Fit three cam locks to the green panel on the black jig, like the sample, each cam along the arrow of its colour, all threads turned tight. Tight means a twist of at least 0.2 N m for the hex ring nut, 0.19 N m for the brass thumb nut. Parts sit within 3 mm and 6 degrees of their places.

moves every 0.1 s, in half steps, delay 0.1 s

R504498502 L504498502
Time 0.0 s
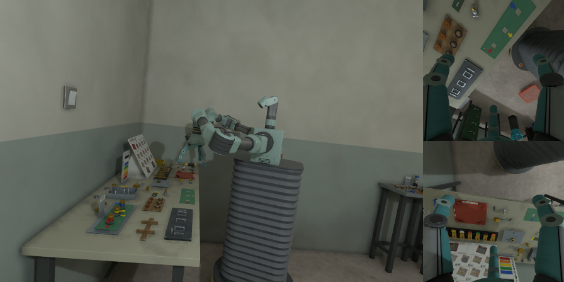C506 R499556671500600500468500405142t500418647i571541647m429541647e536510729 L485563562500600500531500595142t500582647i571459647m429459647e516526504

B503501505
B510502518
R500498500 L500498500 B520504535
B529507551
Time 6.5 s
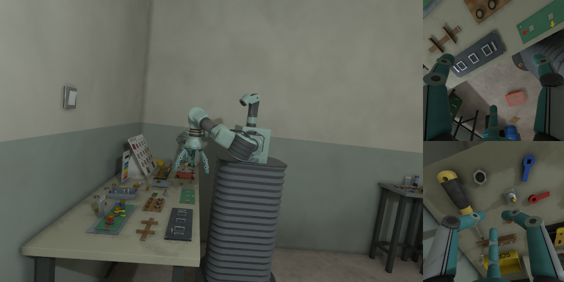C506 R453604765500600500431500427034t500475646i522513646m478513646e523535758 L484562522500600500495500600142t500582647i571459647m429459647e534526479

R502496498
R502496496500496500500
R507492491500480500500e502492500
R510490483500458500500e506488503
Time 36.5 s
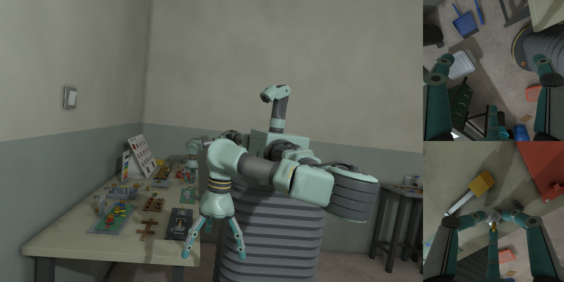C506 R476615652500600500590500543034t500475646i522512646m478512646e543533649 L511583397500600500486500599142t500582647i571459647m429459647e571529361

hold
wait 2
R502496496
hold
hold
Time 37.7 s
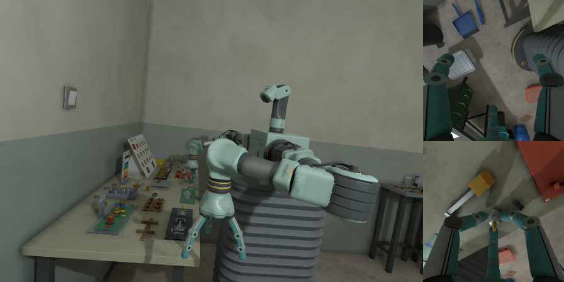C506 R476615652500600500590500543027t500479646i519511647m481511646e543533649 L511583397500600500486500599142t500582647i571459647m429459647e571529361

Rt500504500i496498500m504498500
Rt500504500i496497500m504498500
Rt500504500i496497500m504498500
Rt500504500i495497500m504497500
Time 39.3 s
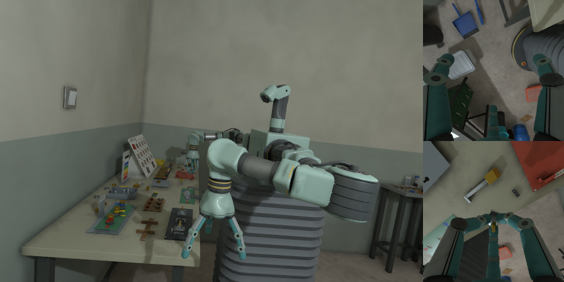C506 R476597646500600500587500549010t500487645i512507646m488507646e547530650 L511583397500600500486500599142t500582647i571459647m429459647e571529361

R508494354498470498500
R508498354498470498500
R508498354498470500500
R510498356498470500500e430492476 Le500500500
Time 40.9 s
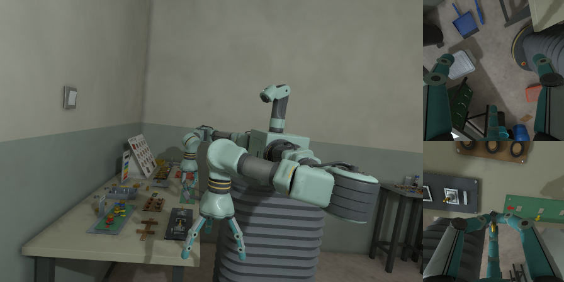C506 R479594543501600500531499595010t500487645i512507646m488507646e490529612 L511583396500600500486500599142t500582647i571459647m429459647e571529361

R509496358498470500500
R509500358498470502500
R507508360498470502500
R508522370500470502500
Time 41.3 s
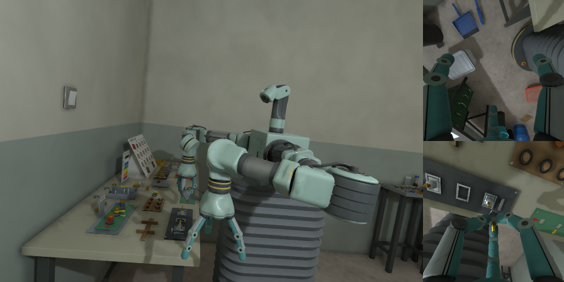C506 R480594517501600500512500599010t500487645i512507646m488507646e478529587 L511583396500600500486500599142t500582647i571459647m429459647e571529361

R506550406500476500500
R506572448500482500500
R502572484498490500500
R500552500
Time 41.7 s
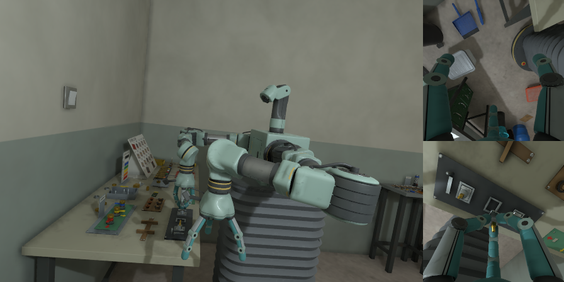C506 R480602498501600501496499600010t500487645i512507646m488507646e474533568 L511583396500600501486499599142t500582647i571459647m429459647e571529361

R502524504
R502508502
hold
hold
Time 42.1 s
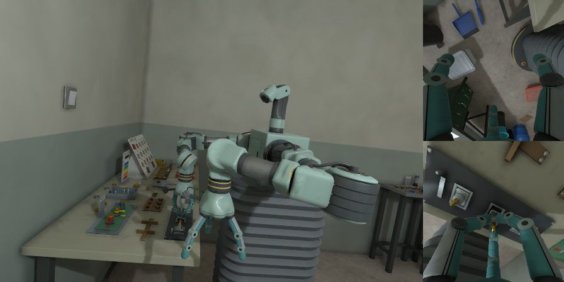C506 R480609498500600500494500600010t500487645i512507646m488507646e474538567 L511583396500600500486500599142t500582647i571459647m429459647e571529361

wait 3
R502496504
hold
R502498504
hold
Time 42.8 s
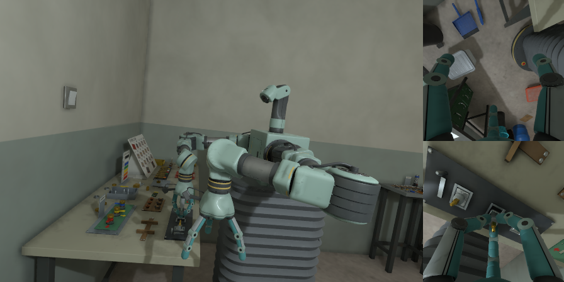C506 R480609498500600500494500600010t500487645i512507646m488507646e474538567 L511583396500600501486499599142t500582647i571459647m429459647e571529361

hold
R502508502
R502516504
R502522504
R502520504
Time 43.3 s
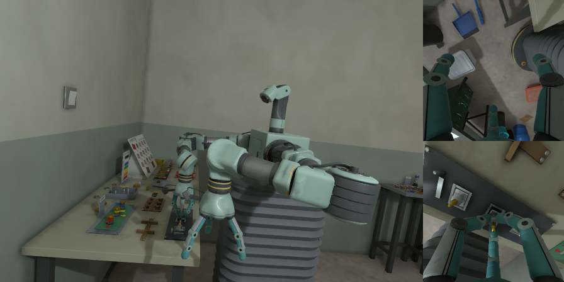C506 R480611498500600500494500600010t500487645i512507646m488507646e474539568 L511583396500600501486499599142t500582647i571459647m429459647e571529361

R502512502
hold
hold
R502498502
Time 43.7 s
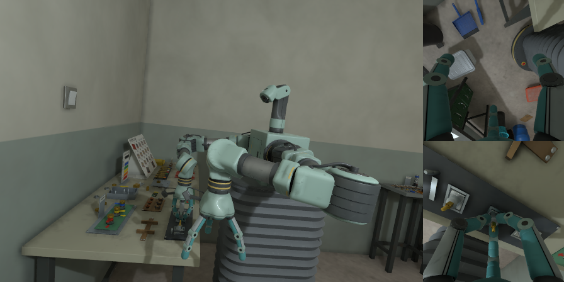C506 R480614498500600500494500600010t500487645i512507646m488507646e475541568 L511583396500600501486499599142t500582647i571459647m429459647e571529361

hold
Rt500522486i472482477m529484477
Rt500508496i489493494m511494494
Rt500499500i501500500m499500500
Rt500498500i501501500m498501500
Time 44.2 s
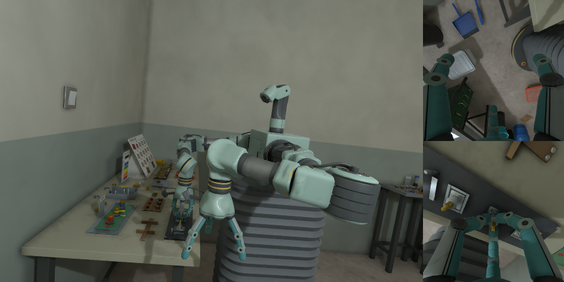C506 R480614498500600500494500600012t500486645i512507646m488507646e475541568 L511583396500600501486499599142t500582647i571459647m429459647e571529361

Rt500498500i502502500m498502500
Rt500497500i503502500m497502500
Rt500491500i508505500m492505500
Ri509505500m493504500
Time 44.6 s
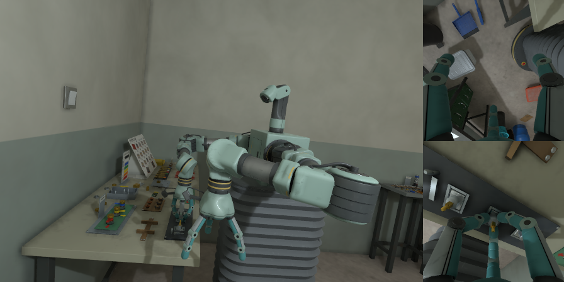C506 R480614498500600500494500600019t500482646i515509646m485509646e475541568 L511583396500600501486499599142t500582647i571459647m429459647e571529361

Rt500495501i509505501
Rt500498501i504502501
R502496502i500500501
R502482502
R502464502i499499500
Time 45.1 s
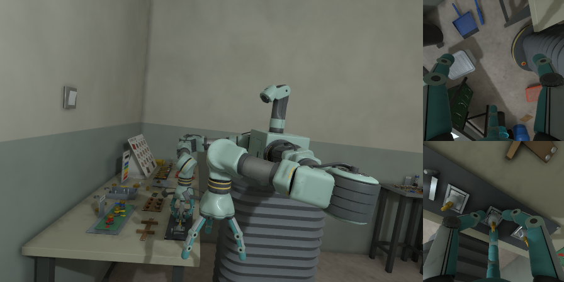C506 R480614498500600500494500600034t500475647i523513647m478513646e475541568 L511583396500600501486499599142t500582647i571459647m429459647e571529361

R500442502
R502432502e498464504
R502434502
R502448502
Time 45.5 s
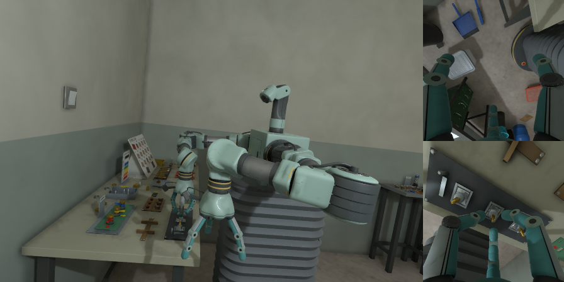C506 R480606499500600500494500600034t500475647i522512647m478513646e474535568 L511583396500600501486499599142t500582647i571459647m429459647e571529361

R502470502
hold
hold
hold
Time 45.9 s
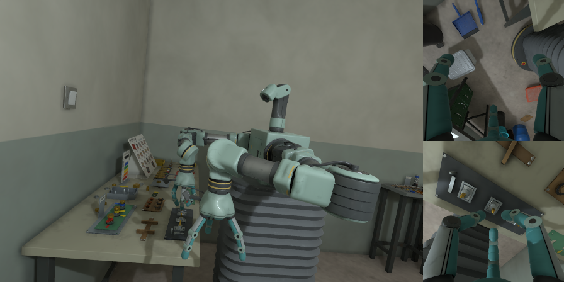C506 R480599499500600500494500600034t500475647i522512647m478513646e474532568 L511583396500600500486500599142t500582647i571459647m429459647e571528361

Rm500500501
Rt500492503i507504502m493504503
Rt500474505i523513505m477513505
Rt500457503i539523503m461522503
Rt500456498i541524498m459523498
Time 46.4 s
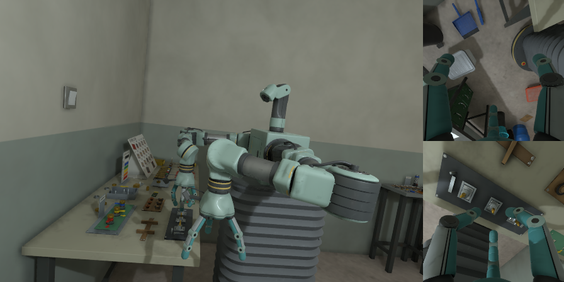C506 R480599499500600500494500600066t500458651i535520651m465520651e474532568 L511583396500600501486499599142t500582647i571459647m429459647e571528361

Rt500467495i529517495m471517495
Rt500484495
Rt500494498
Rm498501499
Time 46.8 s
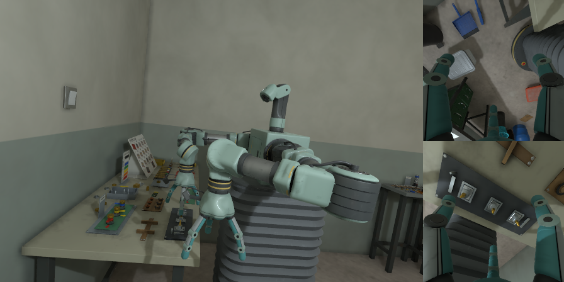C506 R480599499500600500494500600142t500419647i570540648m430541647e474532568 L511583396500600501486499599142t500582647i571459647m429459647e571528361

hold
R502496502500502500500t500506500i496498499m503498499
R501484510500508500500t500512500i490494500m510494500
R502472522500516500500t500511500m510494500
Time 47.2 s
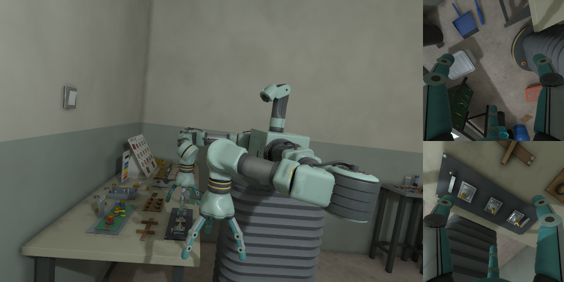C506 R480599499501600500495500600141t500422647i568539647m432540647e474532568 L511583396500600501486499599142t500582647i571459647m429459647e571528361

R502472555500528502500t500509499i491495499m509494499
R505480585500540500500t500506499i498499499m503498499
R503490617500554500500t500504500i497499500m503498500
R504494633500562500500t500497501i495497501m506497501
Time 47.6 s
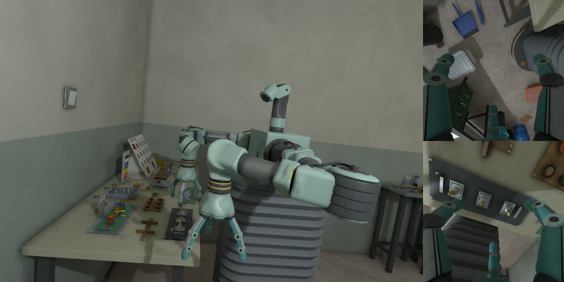C506 R480595509500600500513500599118t500434646i559534647m442533646e475530576 L511583396500600501486499599142t500582647i571459647m429459647e571528361

R505498641500564500500t500510502i478487500m522487500
R505498641500564500500t500501500i499500500m502499500
R505500639500566500500t500515500i485491500m514492500
R505498639500566500500t500496499i510506499m489507500
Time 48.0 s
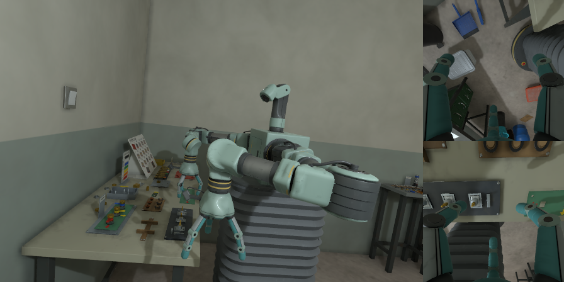C506 R481595533500600499550501586099t500438648i549528648m453527647e483532601 L511583396500600501486499599142t500582647i571459647m429459647e571528361

R505498641502566500500m491505499
R505498641502564500500
R505498641502564500500m495503499
R503500641500564500500
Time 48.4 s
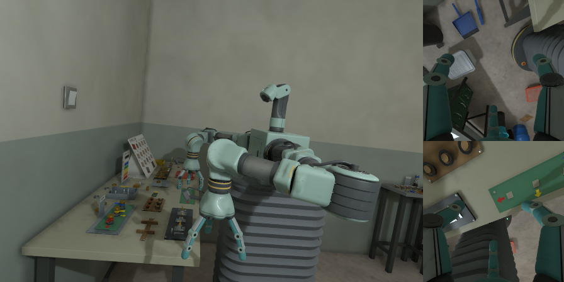C506 R482595558500600500581500559112t500435647i555532647m445532647e499533623 L511583396500600501486499599142t500582647i571459647m429459647e571528361

R503506639500566500500
R504518629500564500500
R504544597500556500500
R502564559502542500500
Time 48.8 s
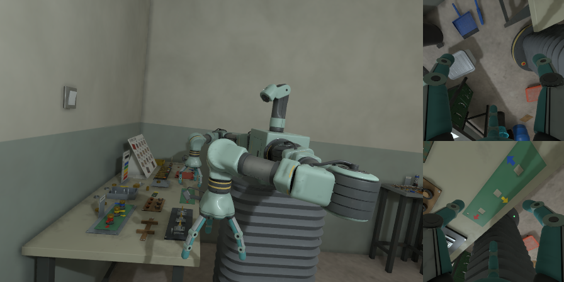C506 R483597582500600499597500523113t500435647i556532647m444532647e520533640 L511583396500600500486500599142t500582647i571459647m429459647e571528361

R501566526502526500500
R501552508
R502528500
R502512498500500500500
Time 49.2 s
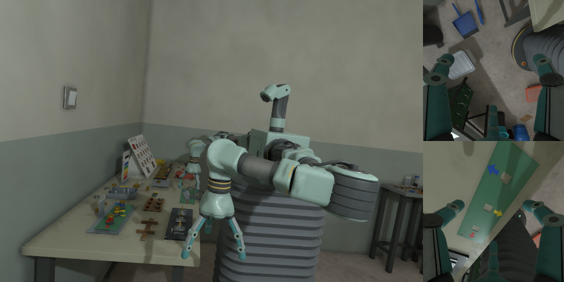C506 R483608587500600500600500507114t500435647i556532647m444532647e525537642 L511583396500600500486500599142t500582647i571459647m429459647e571528361

hold
R502498500
hold
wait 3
R502498498
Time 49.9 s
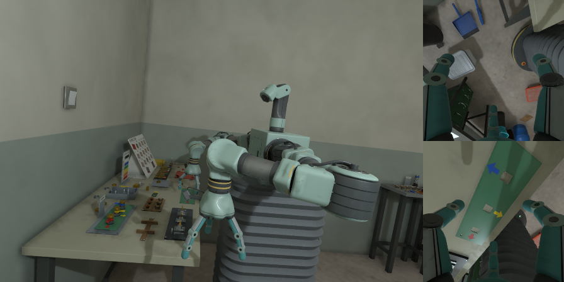C506 R483609587500600500600500507114t500435647i556532647m444532647e525538642 L511583396500600500486500599142t500582647i571459647m429459647e571528361

hold
hold
hold
R502512502
R502526502
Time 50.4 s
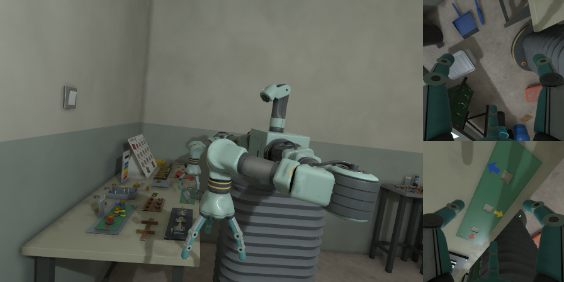C506 R483609587500600500600500507114t500435647i556532647m444532647e525538642 L511583396500600500486500599142t500582647i571459647m429459647e571528361

R502540502
R500542502
R500538502
R502528502
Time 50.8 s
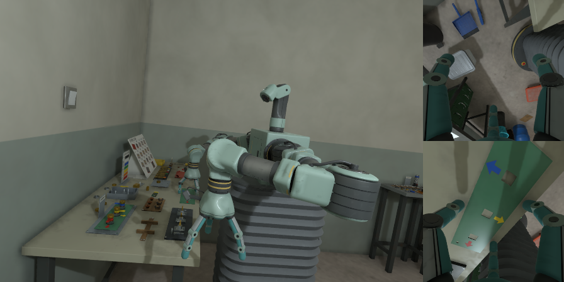C506 R482616587500600500600500507114t500435647i556532647m444532647e525540641 L511583396500600500486500599142t500582647i571459647m429459647e571528361

R502514500
hold
hold
hold
Rt500506499i495497500m505497500
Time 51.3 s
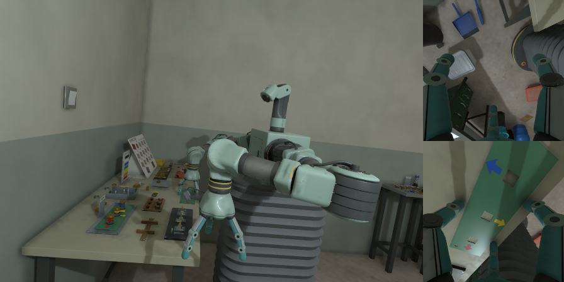C506 R482617587500600500600500507114t500435647i557533646m444533646e524541641 L511583396500600501486499599142t500582647i571459647m429459647e571528361

hold
R504510502t500506500
Ri493496501m506496501
hold
Rt500499500i493496501
hold
Rm506496501
Ri493496501
Ri496498501m503498501
Rt500515501i479488501m521488501
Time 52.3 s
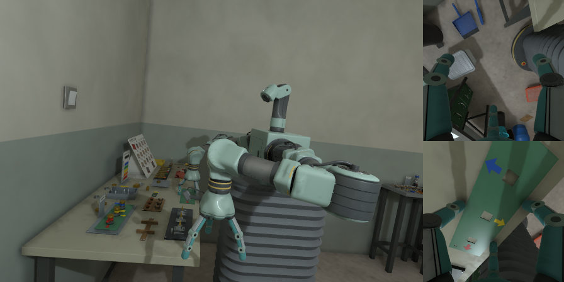C506 R483618587500600500600500507111t500437646i555531645m444532646e524541641 L511583396500600501486499599142t500582647i571459647m429459647e571528361

Rt500530499i461478495m539478495
Rt500540494i449471486m551471486
Ri459474486m541474486
Rt500545487i469471484m529471485
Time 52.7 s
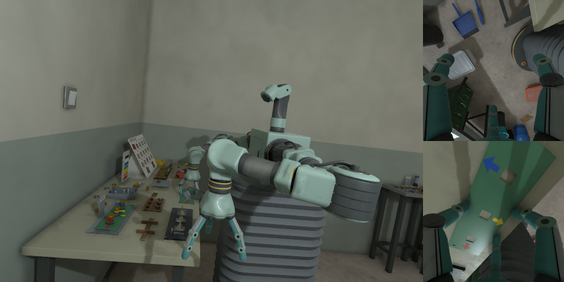C506 R483617587500600500600500507072t500444647i527527645m473527645e524541641 L511583396500600501486499599142t500582647i571459647m429459647e571528361

Rt500543489i484470489m514470490
Ri490469490m510469491
Ri479474486m520474487
hold
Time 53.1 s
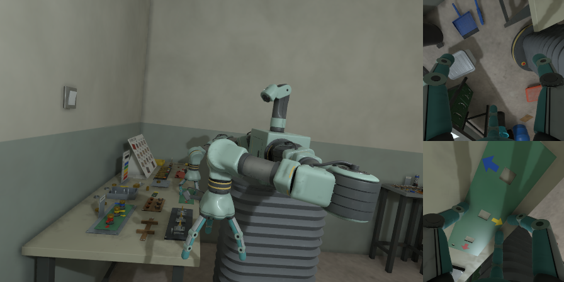C506 R483618587499600500600501507065t500443647i520526643m480526643e525541641 L511583396500600501486499599142t500582647i571459647m429459647e571528361

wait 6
R502504502
R502502502
R502500502
R502496502
